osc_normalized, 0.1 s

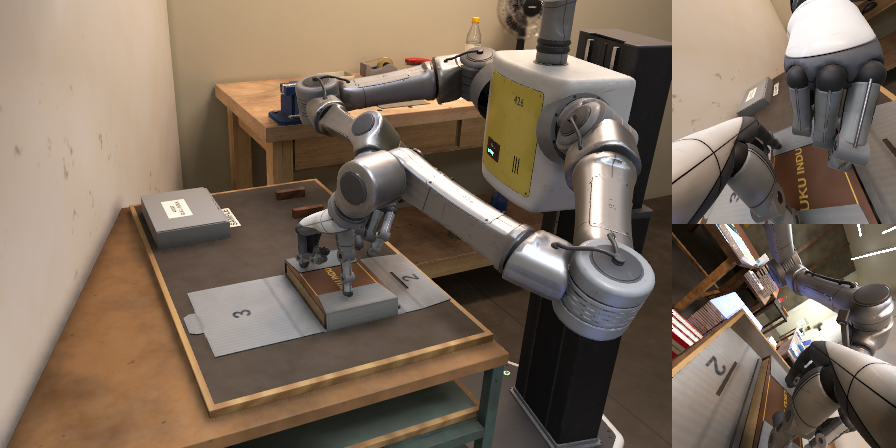R 491 213 78, 37 26 -89, -6 97 26, 26, tips 15 21 123, 17 80 123, 7 47 80, -11 43 71. L 566 247 59, 0 0 -100, -50 87 0, 71, tips 9 9 133, 16 -111 135, 7 -47 80, -11 -43 71. Base. Camera 779 1190 605, -21 -88 -42, -97 23 2

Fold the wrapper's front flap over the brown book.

[-0.107, -0.011, -0.006, -0.002, 0.075, -0.041, 0.49, 0.000, 0.000, 0.000, 0.000, 0.000, 0.000, 0.000, 0.000, 0.000, 0.000, 0.000, 0.000, 0.000, 0.000, 0.000, 0.000, 0.000, 0.000, -0.08, 0.000, 0.000, 0.000, 0.005, -0.007, -0.001, 0.000, 0.000, 0.000, 0.000, 0.000, 0.000, 0.000, 0.000, 0.000]
